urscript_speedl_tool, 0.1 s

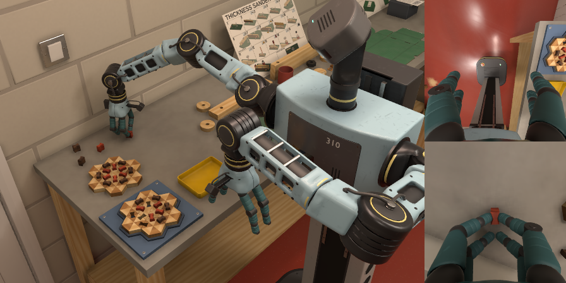R -344 974 1326, -1 100 0, -23 -1 -97, 6, tips 19 -12 130, 19 11 130, -19 8 130, -19 -9 130. L 36 756 727, 0 100 0, -70 0 71, 112, tips 19 66 131, 19 -66 131, -19 -66 131, -19 66 131. Base. Camera 1001, -2 61 79, 100 3 0

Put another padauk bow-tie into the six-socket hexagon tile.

speedl(in_tool([-0.003, -0.005, -0.049, 0.00, 0.00, 0.00]), a=5) # right
rq_move(255) # right
set_thumb([0.000, 0.000, 0.000]) # right
set_index([0.000, 0.000, 0.000]) # right
set_middle([0.000, 0.000, 0.000]) # right
set_ring([0.000, 0.000, 0.000]) # right
speedl(in_tool([0.000, 0.000, 0.000, 0.00, 0.00, 0.00]), a=5) # left
rq_move(0) # left
set_thumb([0.000, 0.000, 0.000]) # left
set_index([0.000, 0.000, 0.000]) # left
set_middle([0.000, 0.000, 0.000]) # left
set_ring([0.000, 0.000, 0.000]) # left
set_base([0.000, 0.000, 0.00])
